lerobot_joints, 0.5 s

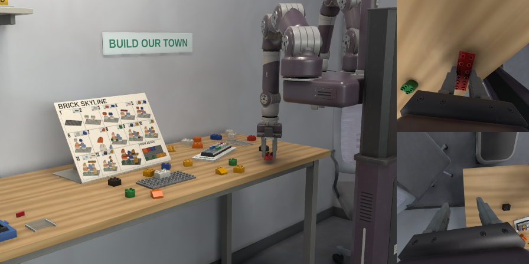R joints 35 21 43 97 0 20 -41, 338 -382 968, -1 0 -100, -11 99 1, 63. L joints -37 58 28 93 32 1 127, 328 -16 812, 0 -1 -100, -85 -52 0, 31. Torso joints 823. Base. Camera -785 1471 1261, 70 -69 -19, -70 -71 -1
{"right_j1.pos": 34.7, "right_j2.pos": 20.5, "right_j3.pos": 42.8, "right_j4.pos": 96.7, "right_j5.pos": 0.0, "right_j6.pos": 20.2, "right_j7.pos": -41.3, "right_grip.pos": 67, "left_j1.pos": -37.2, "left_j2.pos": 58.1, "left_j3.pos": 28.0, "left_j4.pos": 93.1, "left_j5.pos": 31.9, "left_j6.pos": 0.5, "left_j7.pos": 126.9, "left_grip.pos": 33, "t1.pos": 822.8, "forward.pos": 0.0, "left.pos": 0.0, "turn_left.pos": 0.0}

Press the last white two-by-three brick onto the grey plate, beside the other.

{"right_j1.pos": 35.8, "right_j2.pos": 33.4, "right_j3.pos": 41.1, "right_j4.pos": 85.1, "right_j5.pos": -0.2, "right_j6.pos": 20.2, "right_j7.pos": -75.9, "right_grip.pos": 67, "left_j1.pos": -21.6, "left_j2.pos": 55.7, "left_j3.pos": 13.3, "left_j4.pos": 110.1, "left_j5.pos": 22.3, "left_j6.pos": 0.9, "left_j7.pos": 121.0, "left_grip.pos": 0, "t1.pos": 822.8, "forward.pos": -0.1, "left.pos": 0.2, "turn_left.pos": 0.0}
